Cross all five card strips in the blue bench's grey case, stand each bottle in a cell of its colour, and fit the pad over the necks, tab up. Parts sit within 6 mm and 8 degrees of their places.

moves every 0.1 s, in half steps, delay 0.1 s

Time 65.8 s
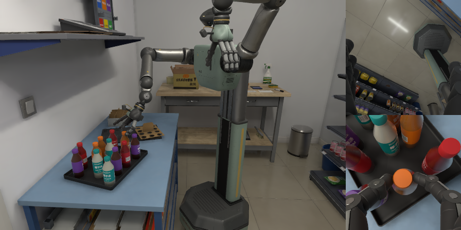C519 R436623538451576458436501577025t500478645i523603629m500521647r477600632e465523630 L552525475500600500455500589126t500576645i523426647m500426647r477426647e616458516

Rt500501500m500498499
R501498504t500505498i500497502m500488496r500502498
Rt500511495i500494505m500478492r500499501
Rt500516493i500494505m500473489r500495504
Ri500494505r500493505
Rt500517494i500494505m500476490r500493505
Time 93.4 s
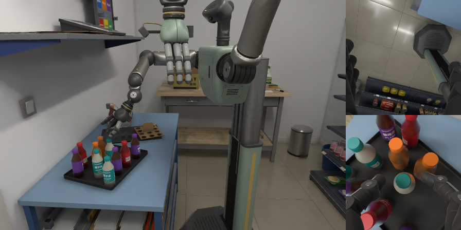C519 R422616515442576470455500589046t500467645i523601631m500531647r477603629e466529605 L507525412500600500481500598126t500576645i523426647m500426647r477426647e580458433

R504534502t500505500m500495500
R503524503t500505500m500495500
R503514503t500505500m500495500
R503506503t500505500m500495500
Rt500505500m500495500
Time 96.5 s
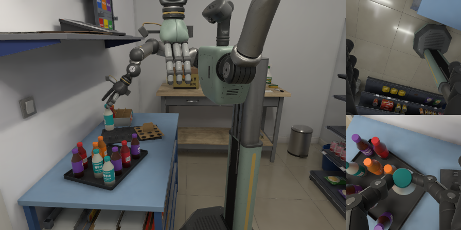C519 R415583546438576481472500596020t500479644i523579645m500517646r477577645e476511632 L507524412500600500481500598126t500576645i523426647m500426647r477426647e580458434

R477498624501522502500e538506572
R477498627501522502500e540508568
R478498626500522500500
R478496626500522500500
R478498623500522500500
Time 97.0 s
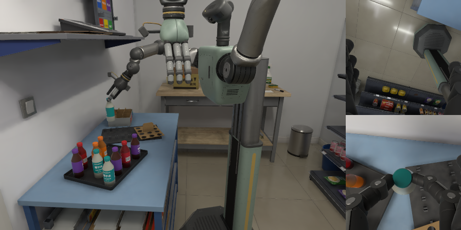C519 R408583581435576495492500600020t500479644i523578645m500517646r477577645e488514652 L507524412500600500481500598126t500576645i523426647m500426647r477426647e580458434

R477496624500522500500
R478496623500522500500
R478496623500522500500e536510535
R478496623501522502500e535506531
R477496621501522502500
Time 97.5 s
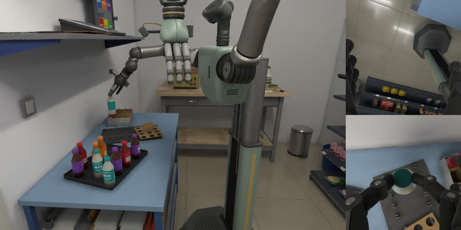C519 R401583616436576508513500599020t500479644i523578645m500517646r477577645e499518664 L507524412500600500481500598126t500576645i523426647m500426647r477426647e580458434

R478496623500522500500
R478496623500522500500
R477496621501522502500
R477496621501522502500
R479496620500522500500e499496498
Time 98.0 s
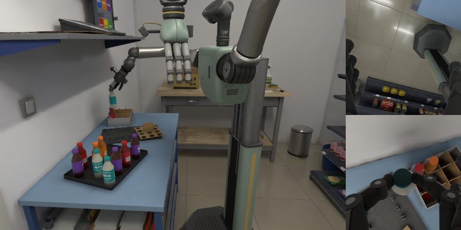C519 R394583651439576521533500594020t500479644i523578645m500517646r477577645e504521668 L507524413500600500481500598126t500576645i523426647m500426647r477426647e580458434

R477496621500522500500
R476498620500524503500
R478506613500526503500
R480522603501520502500
R483538591501514502500
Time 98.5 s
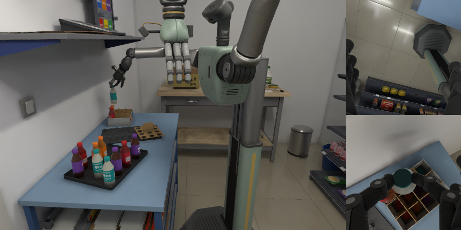C519 R387585684445576534553501585020t500479644i523578645m500517646r477577645e500522665 L507524413500600500481500598126t500576645i523426647m500426647r477426647e580458434

R488548571501512502500
R492546548500510500500
R497540525
R500532510
R501516502501500502500
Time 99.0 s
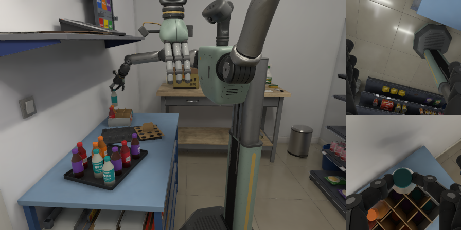C519 R383598700448576538560501580020t500479644i523578645m500517646r477577645e494527661 L507524413500600500481500598126t500576645i523426647m500426647r477426647e580458434

R504502499
hold
hold
hold
hold
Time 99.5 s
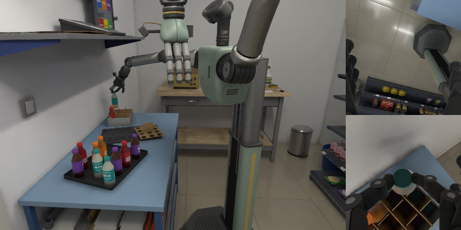C519 R383600701448576538560501580020t500479644i523578645m500517646r477577645e494528661 L507524413500600500481500598126t500576645i523426647m500426647r477426647e580458434

R503494495
R505492493
R505492493
hold
hold
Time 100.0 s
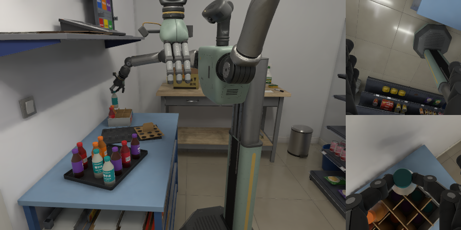C519 R383600700448576538560501580020t500479644i523578645m500517646r477577645e494528661 L507524413500600500481500598126t500576645i523426647m500426647r477426647e580458434

R501502502
R501512507
R502522506
R503530497
R503544495
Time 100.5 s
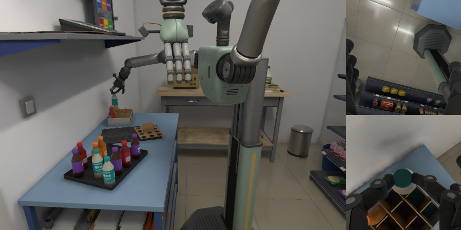C519 R383604701448576538560501580020t500479644i523578645m500517646r477577645e493530660 L507524413500600500481500598126t500576645i523426647m500426647r477426647e580458434

R503558495
R502564493
R502560493
R503542495
R506522498
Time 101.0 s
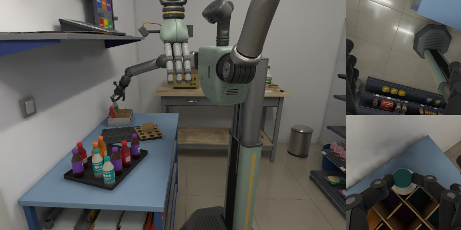C519 R383621700448576538559500580020t500479644i523578645m500517646r477577645e489539656 L507524413500600500481500598126t500576645i523426647m500426647r477426647e580458434

R506506498
hold
hold
R502498499
R502500499t500513496m500481493
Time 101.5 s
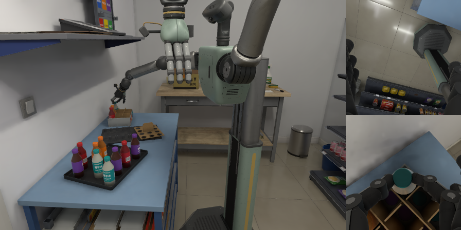C519 R383623700447576538560501580020t500479644i523578645m500517646r477577645e489539656 L507524412500600500481500598126t500576645i523426647m500426647r477426647e580458434

R502498499t500504499m500493498
Rt500499500m500501500
hold
Rt500499500m500501500
hold
R503492500t500497500i500503499m500503500r500503499
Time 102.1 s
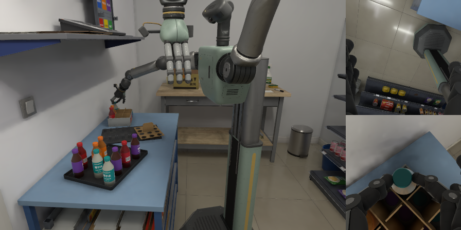C519 R383623700447576538560501580025t500477645i523578645m500519647r477577645e489539655 L507524413500600500481500598126t500576645i523426647m500426647r477426647e580458434

R504472499t500493500i500510495m500509500r500511495
R505452496t500488500i500514493m500512500r500515492
R507444487t500488500i500514492m500511500r500514492
R513448472500496500500t500493500i500513492r500509493
R526468446500488500500t500497500i500511491r500507494
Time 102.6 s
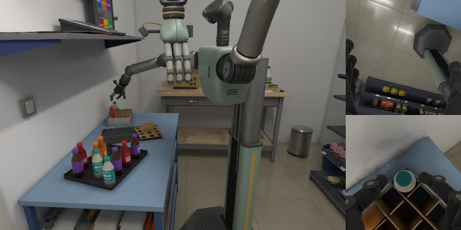C519 R384612697447576538559501581048t500466645i523593637m500531647r477594637e493533660 L507524413500600500481500598126t500576645i523426647m500426647r477426647e580458434

R537486421500482500500i500509493r500505496
R544494398500476500500e549484538 Le496500501
R551498382500472500500e549486532
R554498376500472500500r500504497
R553498375500472500500r500504497
